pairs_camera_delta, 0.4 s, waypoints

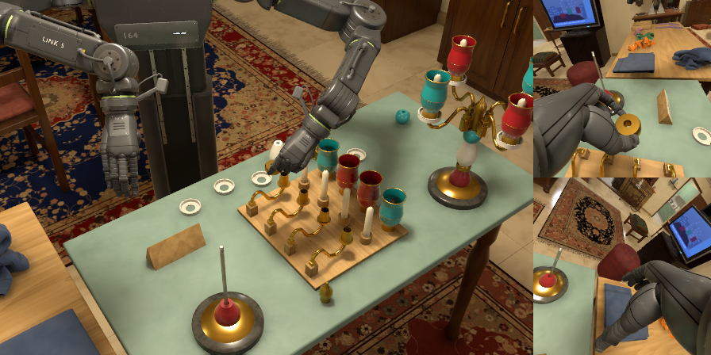R -246 -8 1092, 0 74 67, 9 67 -74, 81, tips 13 -10 103, 18 89 104, 3 90 105, -11 90 102, -24 88 86. L 19 -26 1309, -48 48 74, 41 -62 67, 18, tips 15 -18 104, 14 -61 105, 5 -37 53, -9 -36 47, -18 -35 43. Base. Camera 1090, -1 -74 -67

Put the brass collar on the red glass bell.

R: position x=+0 y=+0 z=+0 rotation rx=+0.1 ry=+0.0 rz=+0.0 | L: position x=-46 y=+51 z=-108 rotation rx=-0.9 ry=-14.7 rz=-13.1 grip=-15 thumb thumb_x=+0 thumb_y=-17 thumb_z=-4 index index_x=+2 index_y=+17 index_z=-4 middle middle_x=+0 middle_y=+0 middle_z=+0 ring ring_x=+0 ring_y=+0 ring_z=+0 little little_x=+1 little_y=+1 little_z=+1 | base forward=+0 left=+0 turn_left=+0.0
